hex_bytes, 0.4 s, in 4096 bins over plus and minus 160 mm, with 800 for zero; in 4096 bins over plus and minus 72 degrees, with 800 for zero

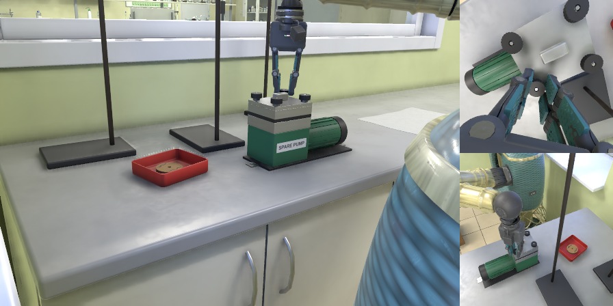R 134 151 944, 0 100 1, -99 -1 15, 21. Camera 320, 1 32 95, 100 -2 0

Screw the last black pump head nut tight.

80580D8027F9804CFCFFF
